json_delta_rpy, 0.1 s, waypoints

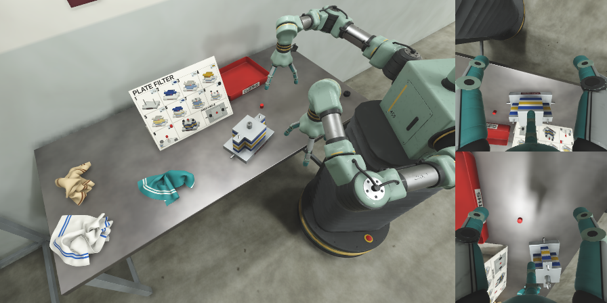R 482 -351 184, 1 1 -100, -21 98 0, 142, tips 0 -82 146, 71 41 147, -71 41 147. L 443 55 211, 0 0 -100, 22 98 0, 142, tips 0 82 147, 71 -41 147, -71 -41 147. Base. Camera 705 561 913, 3 -57 -82, -100 2 -5

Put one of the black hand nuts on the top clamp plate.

{"right": {"position": {"x": -27.1, "y": -51.3, "z": -5.6}, "rotation": {"roll": 0.1, "pitch": 0.1, "yaw": -8.0}, "thumb": {"thumb_x": 0.0, "thumb_y": 0.0, "thumb_z": -0.2}, "index": {"index_x": 0.3, "index_y": 0.3, "index_z": -0.1}, "middle": {"middle_x": 0.1, "middle_y": 0.0, "middle_z": 0.1}}, "left": {"position": {"x": 0.0, "y": 0.1, "z": 0.0}}, "base": {"forward": -0.1, "left": -0.5, "turn_left": 0.0}}
